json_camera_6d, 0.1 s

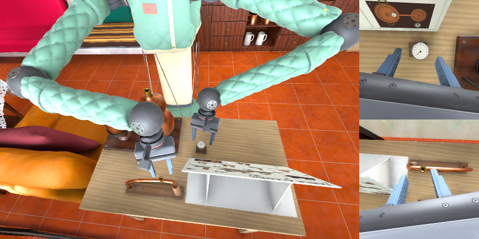R -58 168 553, 13 81 57, -98 18 -3, 46. L 102 90 761, -3 79 61, -94 -23 25, 68. Camera 762, -8 -58 -81
{"right": {"position": [-0.058, 0.168, 0.553], "rotation": [0.124, 0.557, -0.822, -0.984, 0.176, -0.028], "gripper": 0.046}, "left": {"position": [0.102, 0.090, 0.761], "rotation": [-0.339, 0.562, -0.754, -0.940, -0.231, 0.251], "gripper": 0.068}}

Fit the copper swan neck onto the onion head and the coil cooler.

{"right": {"position": [-0.061, 0.168, 0.553], "rotation": [0.123, 0.557, -0.821, -0.984, 0.175, -0.028], "gripper": 0.046}, "left": {"position": [0.100, 0.090, 0.761], "rotation": [-0.340, 0.562, -0.754, -0.940, -0.232, 0.251], "gripper": 0.068}}
